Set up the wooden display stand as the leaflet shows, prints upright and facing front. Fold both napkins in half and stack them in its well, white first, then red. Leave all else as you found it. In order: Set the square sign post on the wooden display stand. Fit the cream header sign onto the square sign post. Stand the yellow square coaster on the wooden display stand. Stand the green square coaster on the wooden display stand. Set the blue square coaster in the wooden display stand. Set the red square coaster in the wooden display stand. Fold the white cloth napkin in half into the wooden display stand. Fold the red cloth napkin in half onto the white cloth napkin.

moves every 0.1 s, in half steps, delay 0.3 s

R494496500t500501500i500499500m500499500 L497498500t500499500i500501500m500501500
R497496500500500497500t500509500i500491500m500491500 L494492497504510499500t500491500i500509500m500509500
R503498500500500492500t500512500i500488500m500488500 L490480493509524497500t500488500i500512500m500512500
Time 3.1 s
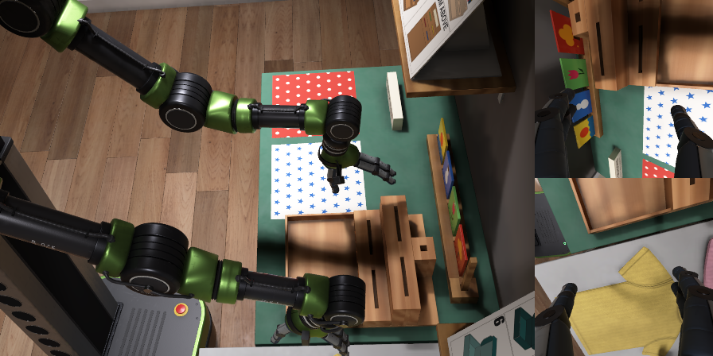C554 R493826374500600500599500484126t500425646i512574647m488574647e429740380 L528821471547588492413548514126t500575645i512426647m488426647e431758487

R508498500500504486500t500511500i500489500m500489500 L482464487517546498500t500489500i500511500m500511500
R516498502503508480500t500510499i500490499m500490499 L475450480524566496500t500489500i500511500m500511500
R521494505508514476500t500511500i500489500m500489500 L469438474530580496500t500489500i500511500m500511500
R525488506513520473500t500511500i500489500m500489500 L465432470533586496500t500489500i500511500m500511500
R527478508518528469500t500512500i500488500m500488500 L463430469535588497500t500489500i500511500m500511500
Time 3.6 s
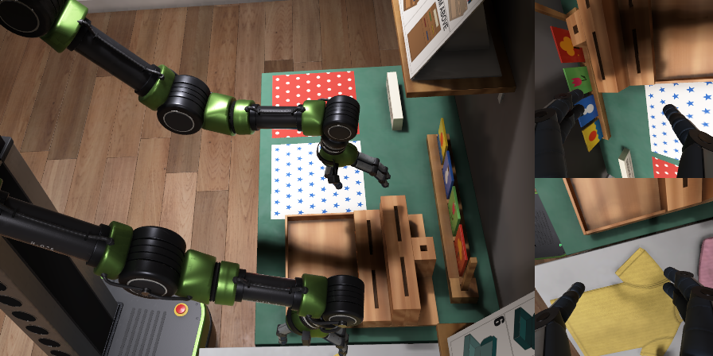C554 R495826374506600500598494482104t500439646i512560647m488560647e426744380 L526816469546588489419547535105t500562646i512440647m488440647e429760485

R527468511522532468500t500511500i500489500m500489500 L463428469534590495500t500489500i500511500m500511500
R522458512528536465500t500511500i500489500m500489500 L463428469534592495500t500489500i500511500m500511500
R518448513532540464500t500511500i500488500m500488500 L463426469534592495500t500489500i500511500m500511500
R512436513536542463500t500512500i500488500m500488500 L463428469534592495500t500489500i500512500m500512500
R505426514538544461500t500512500i500488500m500488500 L464428471534590495500t500497500i500502500m500502500
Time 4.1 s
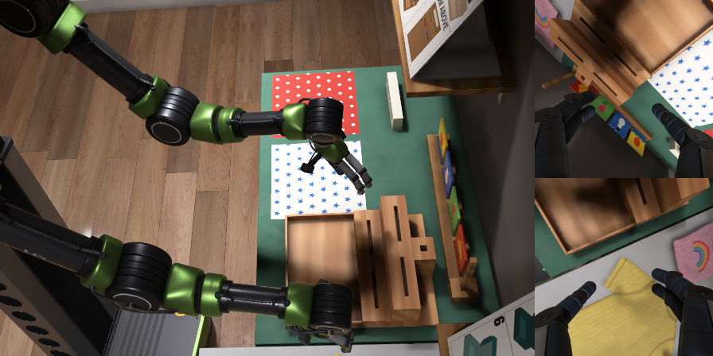C554 R501822376527596509590478463071t500456646i512543647m488543647e417755378 L519802463540590482460535585071t500545646i512456647m488456647e422764481

R498416516538544461500t500505499i500497499m500497499 L465430470534590495500t500487497i500510498m500510498
R490410518539544460500t500514497i500489498m500489498 L467430471534590495500t500497499i500502499m500502499
R483402519539544460500t500505499i500496499m500496499 L467430471536590494500t500487497i500510498m500510498
R478396521538546461500t500512497i500490498m500490498 L465430472537590495500t500501501i500500501m500500501
R474390522536548463500t500496501i500502501m500502501 L467428471535590497500t500492499i500506500m500506500
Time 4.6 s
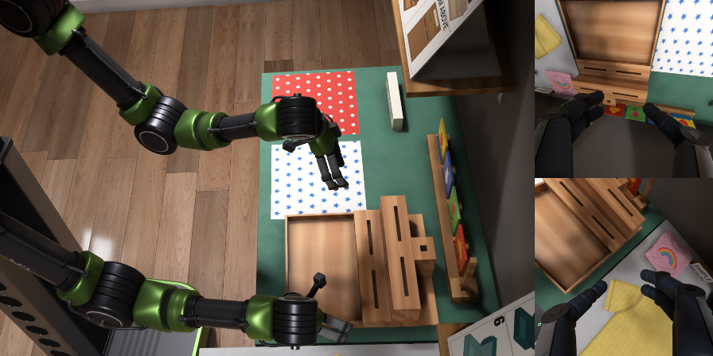C554 R504807379556581518566470431043t500470645i512530646m488530646e400767376 L512788456531593481521513597045t500531644i512468646m488468646e416767479

R470386523535550461500 L467428471535590497500t500505502i500498501m500498501
R464380526533552460500 L467428471535592497500t500504501
R460376527533552460500t500497501 L467428471535592497500
R457370527531552460500 L467428471533590496500
R453366526531552460500 L465428470533588496500
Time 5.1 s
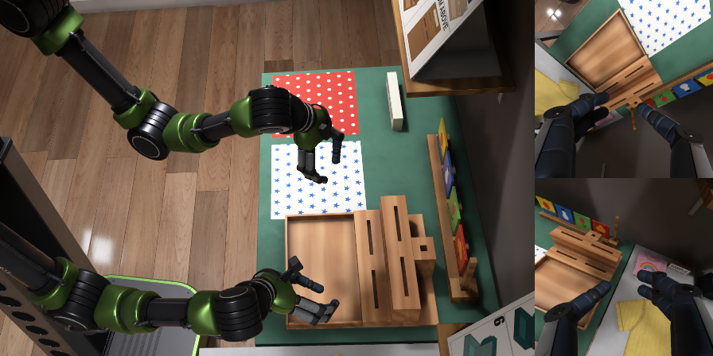C554 R500784383580558512531477408039t500472645i512527646m488527646e381777380 L506774450523596487575491565042t500530645i512471646m488471646e413769476

R453376523526546461500 L469436474530578496500
R457394519522536468500 L474448478524564496500
R466420513515526475500 L481462485517546498500
R476444509510518482500 L485476490510532499500
R481462507506512486500 L489484494507522499500
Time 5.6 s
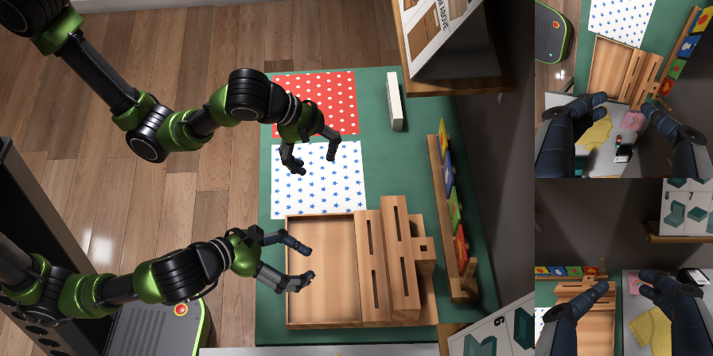C554 R491759387593535492494493400040t500471645i512528647m488528647e364782386 L499761444521598496597480510045t500532645i512470646m488470646e414768474

R486472505504508490500 L492488497504516499500
R490480504 L494490497503510500500
R493488504502502496500
hold
hold
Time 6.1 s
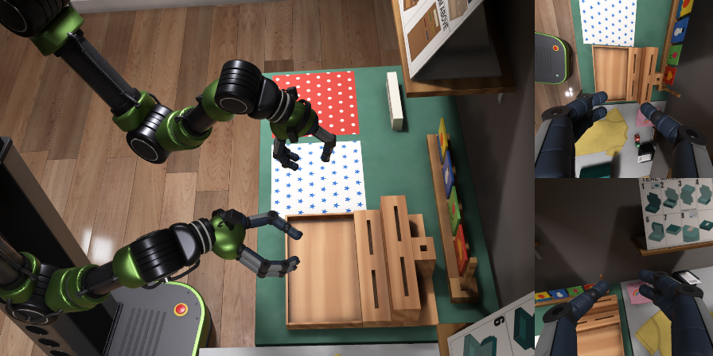C554 R488750388595526485484499401040t500471645i512528647m488528647e359782387 L497757443521598498597479492045t500532645i512470646m488470646e414767473

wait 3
R496498501 L496498504
L494496503
hold
L496498501
hold
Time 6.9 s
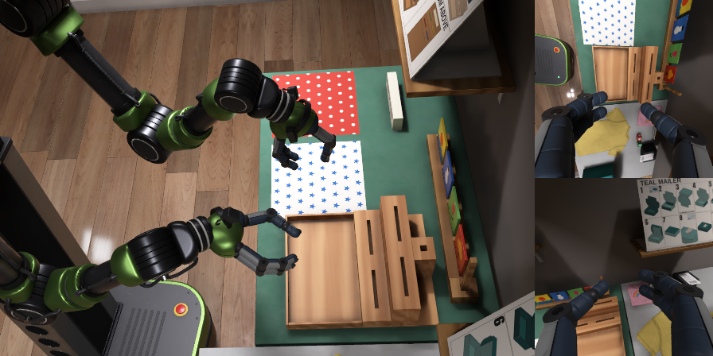C554 R487749389595526484484500401040t500471645i512528647m488528647e359782387 L497757443521598498597479491045t500532645i512470646m488470646e414767473

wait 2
R499504501e503506500 L499506501e500506500
R499514501e503516500 L499516501e500516500
R499528501e503530500 L499530501e501530499
R499542501e503544500 L499542501e500542500
R497554500e499552501 L499554501e499552501
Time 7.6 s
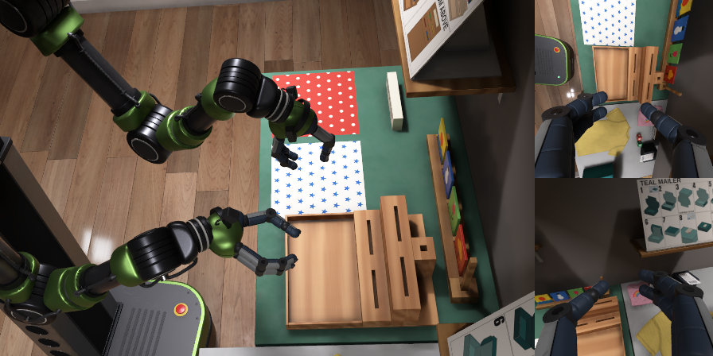C554 R487750389595526484484500401040t500471645i512528647m488528647e359783387 L497757443521598498597479491045t500532645i512470646m488470646e414768473

R497564500e496556501 L499562501e494558503
R496564501e496556501 L496564501e494558503
R497560503e499556501 L496560501e497558503
R497554503e503556500 L496556501e500556500
R499554501e503556500 L499554501e501556499
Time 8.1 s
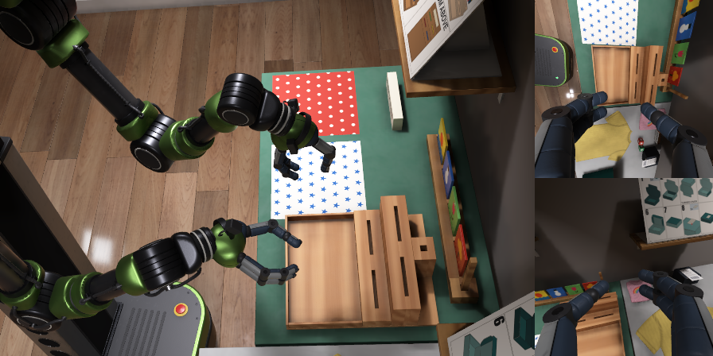C554 R487761388595526484484500401040t500471645i512528647m488528647e358793387 L497769443521598498597479491045t500532645i512470646m488470646e414778474

R499552501e504556499 L499552501e503554500
R499552501e503556500 L499552501e501554499
R497554500e503556500 L497554500e500554500
R497552500e503556500 L497552500e501554499
R497552500e503556500 L497554500e501554499
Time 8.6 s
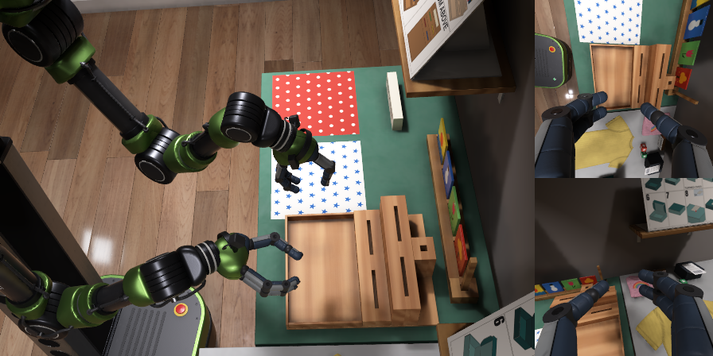C554 R487773389595526484484500401040t500471645i512528647m488528647e358804387 L497780443521598498597479491045t500532645i512470646m488470646e413790474

R499552501e503556500 L499552501e501554499
R499554501e503556500 L499554501e500554500
R499556501e501556499 L499554501e500556500
R499554501e503556500 L499554501e500556500
R497552503e503556500 L499552501e501556499
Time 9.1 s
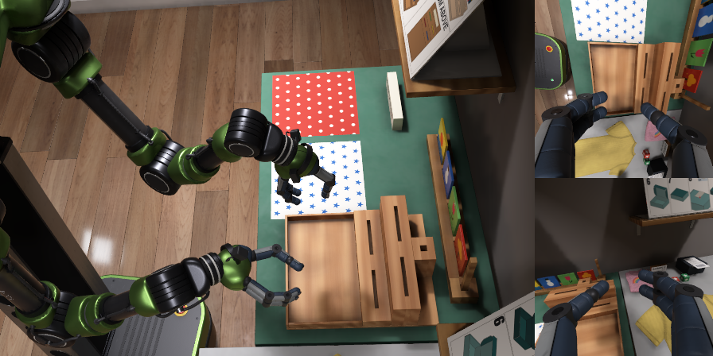C554 R487784389595526484484500401040t500471645i512528647m488528647e358815387 L497791443521598498597479491045t500532645i512470646m488470646e414801474

R497552503e503556500 L499552501e501556499
R497552500e503556500 L497552500e501554499
R497546500e507554499 L497548500e504552499
R497536500e510550499 L497536500e507546496
R499522501e508534500 L499522501
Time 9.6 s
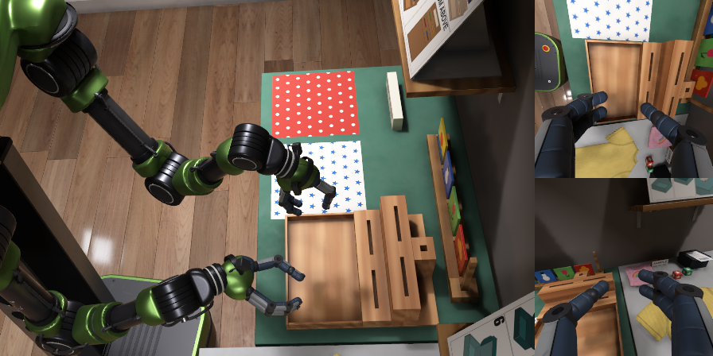C554 R487795389595526484484500401040t500471645i512528647m488528647e358827387 L497802443521598498597479491045t500532645i512470646m488470646e414812474

hold
hold
hold
hold
B501505501
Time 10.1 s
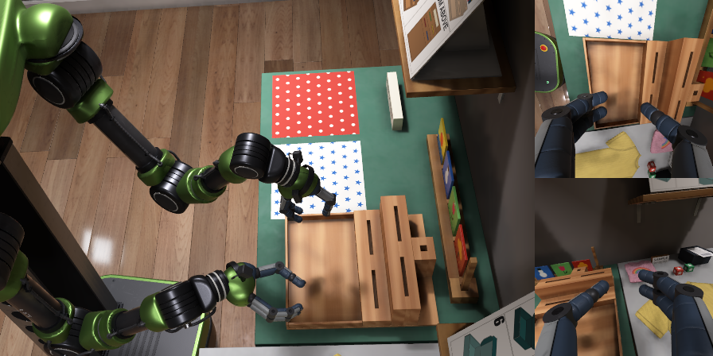C554 R487800389595525484484500401040t500471645i512528647m488528647e359833387 L497807443521598498597479491045t500532645i512470646m488470646e415818473

B503513503
B505524505
B507533507
B509542509
B510550511
B511556512
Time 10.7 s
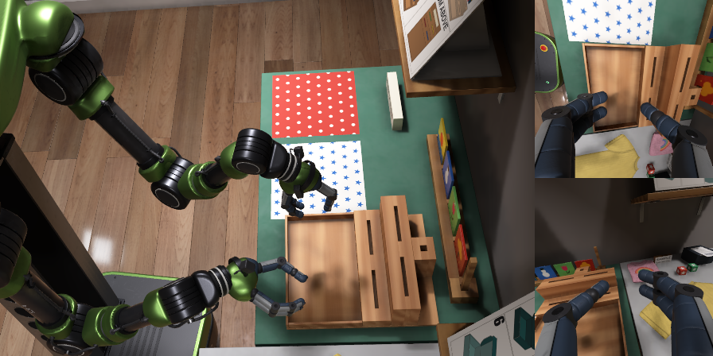C554 R490800396596526486485500401040t500471645i512528647m488528647e363833396 L499807450521598499597479492045t500532645i512470646m488470646e417818483

B513561513
B514565514
B514568514
B514568514
B514568515
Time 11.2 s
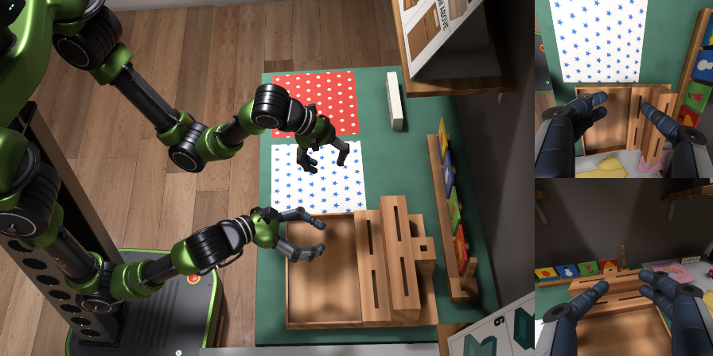C554 R502800430596526490489500401040t500471645i512528647m488528647e376833426 L509807485521598499598479496045t500532645i512470646m488470646e427818515

B513567515
B512564514
B512558512
B511552511
B510546510
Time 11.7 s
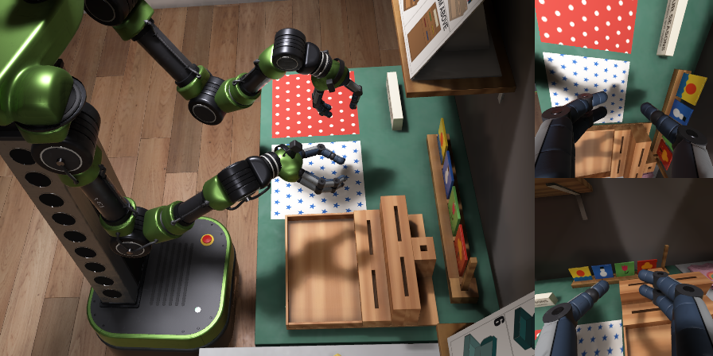C554 R516800474597526495495500400040t500471645i512528647m488528647e389833462 L520807529521598500598479501045t500532645i512470646m488470646e435818554

B508538508
B506528506
L496498496 B504519504
B502509502
hold
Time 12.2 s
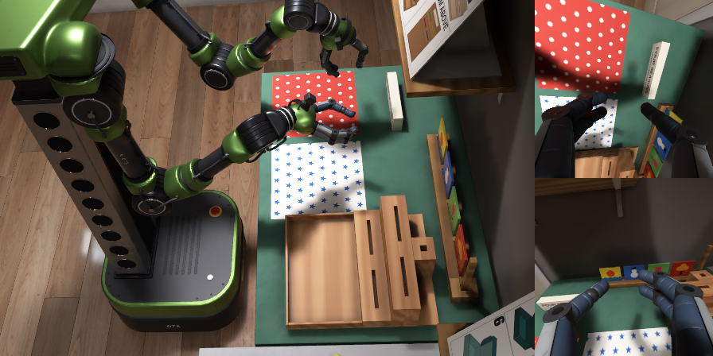C554 R523800505597526498498499400040t500471645i512528647m488528647e397833486 L526808560521598501598479505045t500532645i512470646m488470646e440818579

hold
R505504479 L516512499 B500500500
R516510462 L537530506500502500500
R531520431 L568554510500504503500
R540528403500502497500 L590572508500506503500
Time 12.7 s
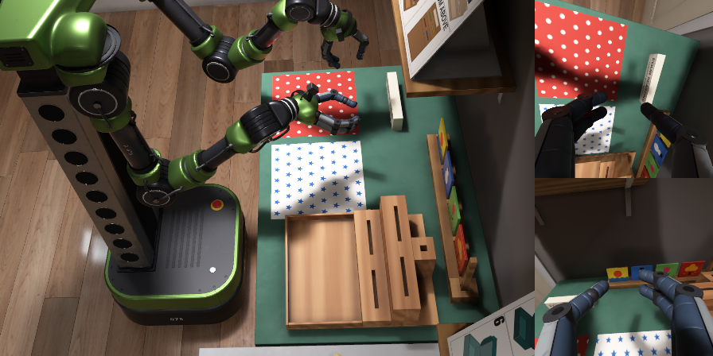C554 R524800508597526499499500400040t500471645i512528647m488528647e398833488 L526807563521598501598479505045t500532645i512470646m488470646e440818581

R545534382 L606584507500506503500
R545536371 L610590505500506503500
R544536369 L600590504499506501500
R543534368500502497500 L586584506500506500500
R541534369 L562570504500506500500
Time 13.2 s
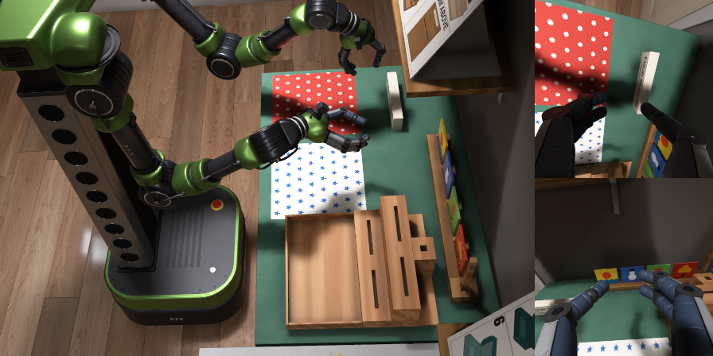C554 R531805492597525498498500400040t500471645i512528647m488528647e403833485 L542820564518598501598482502045t500532645i512469646m488469646e445815583

R540534368 L542552504
R540534368 L527536502
R541534367499502499500 L516524502
R543534368500502497500 L508516500
R544532369 L504510502
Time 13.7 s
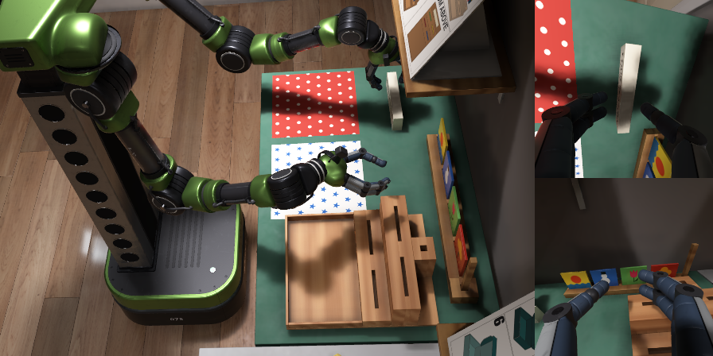C554 R540813465597524498498500400040t500471645i512528647m488528647e412830478 L557835565517599500599483499045t500532645i512469646m488469646e451811584

R548532374
R551530377499502499500
R552526389 L499498501
R553522402
R554518421500502500500
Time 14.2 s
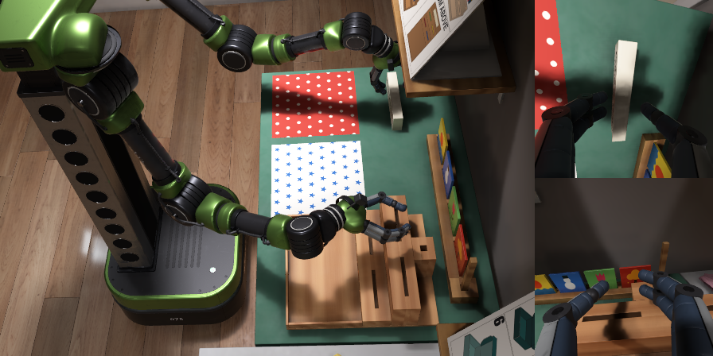C554 R550820438598522498498501400040t500471645i512528647m488528647e424824465 L559838565517599500599483499045t500532645i512469646m488469646e451811584

R554514435
R546510453500502500500
R538506467
R527502479
R520500486
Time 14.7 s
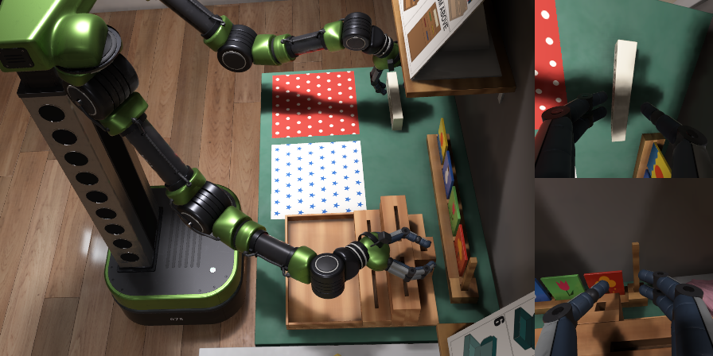C554 R561825419598521497497500400040t500471645i512528647m488528647e437813453 L559838565517599500598483499045t500532645i512469646m488469646e451811584

R513498493
R507500496
hold
hold
hold
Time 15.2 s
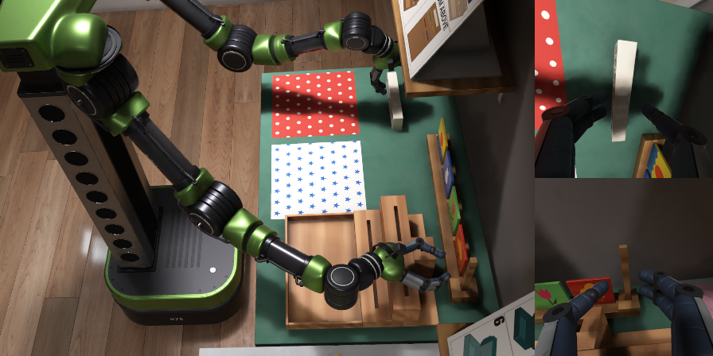C554 R566826415598521497496500400040t500471645i512528647m488528647e441808450 L559838565517599500599483499045t500532645i512469646m488469646e451811584

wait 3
R498496504
hold
hold
R497496503
hold
hold
R514498500t500504500i500496500m500496500 L500512500498500504500t500496500i500504500m500504500
R531500501500500497500t500505500i500495500m500495500 L500526500500500508500t500493498i500505499m500505499
R550502500t500505500i500495500m500495500 L503540500500500514500t500497500i500503500m500503500
R557502498t500502500i500499500m500499500 L503548500500500517500t500493498i500506499m500506499
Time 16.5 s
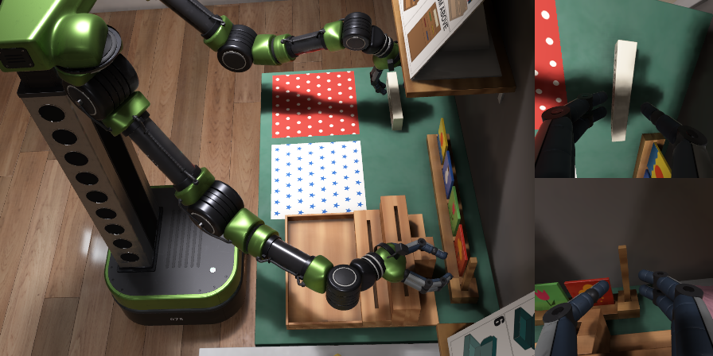C554 R567826415598521496496500400040t500471645i512528647m488528647e442808449 L559838565517599500599483499045t500532645i512470646m488470646e451811584

R557502498t500507498i500495499m500495499 L503548500500500517500t500486496i500511497m500511497
R550500500t500502500i500498500m500498500 L503544500498500516500t500501501i500499501m500499501
R531498501t500507498i500494499m500494499 L500528500t500506502i500496501m500496501
R514496503t500498501i500501500m500501500 L499516501t500509503i500493502m500493502
Rt500498501i500500501m500500501 Li500497501m500497501
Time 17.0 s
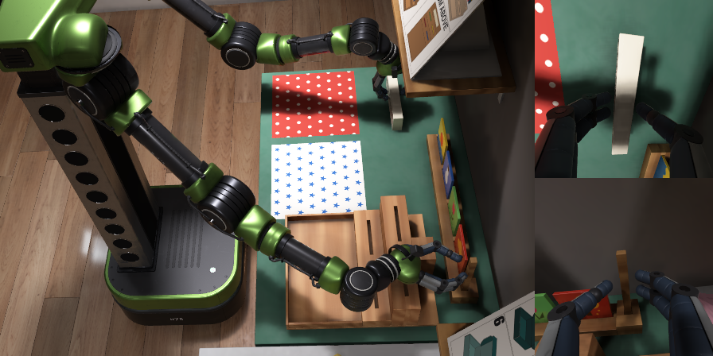C554 R577827414598520497496501400027t500478645i512522646m488522646e453794445 L560847564507600500600493499024t500520643i512479645m488479645e455807583

Ri500501501m500501501 Lt500501500i500499500m500499500
hold
hold
hold
hold
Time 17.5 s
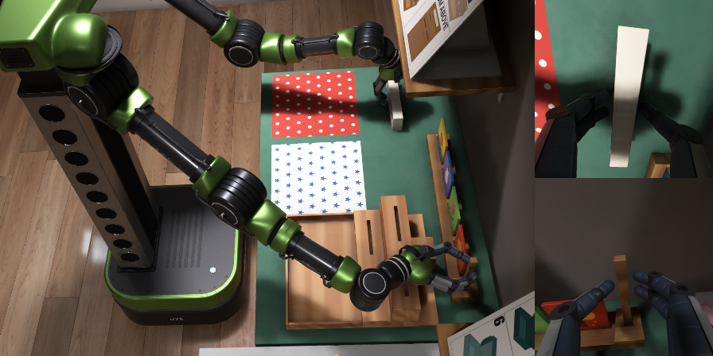C554 R581827414598520497496500400026t500478645i512521647m488521647e456788443 L560850564504600500600496499038t500528646i512473647m488473647e456806583

hold
R493494504 L498498504
hold
hold
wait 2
R496496504t500504500i500495500m500495500 Lt500496500i500504500m500504500
